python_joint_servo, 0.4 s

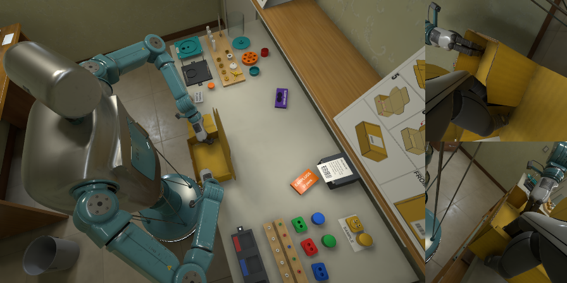R joints 55 52 -86 115 76 -42 -34, 328 -123 26, 0 0 -100, 1 100 0, 3, tips 16 38 123, 21 56 123, 4 57 123. L joints 73 45 -111 114 37 -26 -9, 391 91 21, 41 -1 -91, 9 100 3, 0, tips 16 -37 124, 21 -50 125, 5 -49 124. Torso joints 341. Base. Camera 388 -440 993, 1 47 -88, 96 -26 -13
right.servo_j([0.964, 0.913, -1.505, 2.004, 1.322, -0.738, -0.597])
right.gripper.move(0.003)
right.move_thumb(0.016, 0.038, 0.123)
right.move_index(0.021, 0.056, 0.123)
right.move_middle(0.004, 0.057, 0.123)
left.servo_j([1.268, 0.777, -1.929, 1.985, 0.637, -0.458, -0.148])
left.gripper.move(0.000)
left.move_thumb(0.016, -0.037, 0.124)
left.move_index(0.021, -0.050, 0.125)
left.move_middle(0.005, -0.049, 0.124)
torso.move(0.341)
base.move(0.000, 0.000, 0.000)

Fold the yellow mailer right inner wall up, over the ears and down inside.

right.servo_j([0.958, 0.907, -1.508, 1.990, 1.318, -0.731, -0.604])
right.gripper.move(0.000)
right.move_thumb(0.020, 0.072, 0.105)
right.move_index(0.020, 0.040, 0.116)
right.move_middle(0.005, 0.048, 0.120)
left.servo_j([1.276, 0.776, -1.931, 1.982, 0.656, -0.463, -0.160])
left.move_thumb(0.015, -0.062, 0.113)
left.move_index(0.019, -0.033, 0.117)
left.move_middle(0.005, -0.045, 0.122)
